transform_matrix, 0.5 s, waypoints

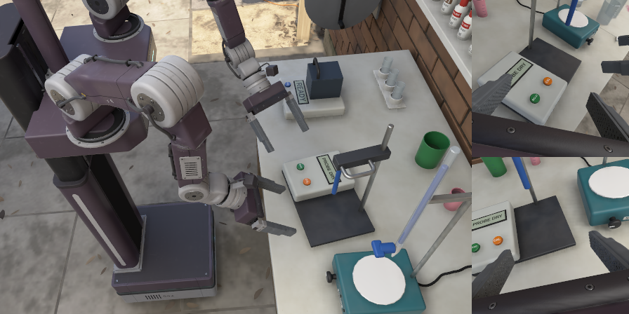R 475 -338 1012, 76 6 -65, 7 -100 0, 110. L 509 -129 1040, 42 -68 -60, -85 -53 0, 110. Camera 381 -831 1864, -1 62 -79, 100 -6 -6
right matrix: 0.647 0.075 0.759 0.475 0.048 -0.997 0.057 -0.338 0.761 -0.001 -0.649 1.012; gripper: 0.110
left matrix: 0.318 -0.850 0.419 0.509 -0.512 -0.526 -0.679 -0.129 0.798 0.001 -0.602 1.040; gripper: 0.110

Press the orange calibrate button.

right matrix: 0.648 0.076 0.758 0.472 0.049 -0.997 0.058 -0.339 0.760 -0.001 -0.650 1.014
left matrix: 0.318 -0.852 0.415 0.509 -0.513 -0.523 -0.681 -0.127 0.797 0.004 -0.604 1.041
